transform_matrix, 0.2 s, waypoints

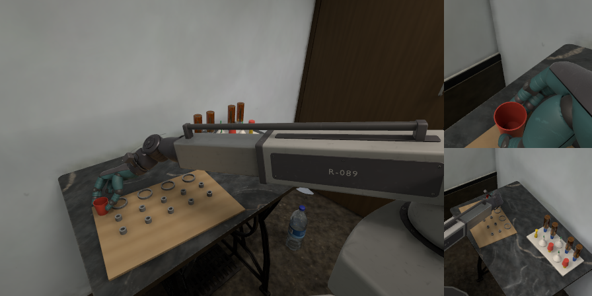R 596 575 38, -42 52 -75, 78 63 0, 30, tips 15 22 122, 23 68 123, 6 66 123, -8 30 74, -17 31 65. Base. Camera -5 488 499, 78 -40 -48, -45 -89 1
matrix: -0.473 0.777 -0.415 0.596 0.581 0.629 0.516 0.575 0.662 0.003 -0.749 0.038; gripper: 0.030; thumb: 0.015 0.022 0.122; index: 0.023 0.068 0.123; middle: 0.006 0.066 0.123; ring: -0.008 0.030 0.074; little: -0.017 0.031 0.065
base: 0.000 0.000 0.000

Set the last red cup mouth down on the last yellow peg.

matrix: -0.476 0.777 -0.411 0.598 0.587 0.629 0.510 0.574 0.655 0.001 -0.756 0.048; gripper: 0.015; thumb: 0.016 0.028 0.121; index: 0.024 0.066 0.122; middle: 0.006 0.063 0.122; ring: -0.008 0.029 0.070
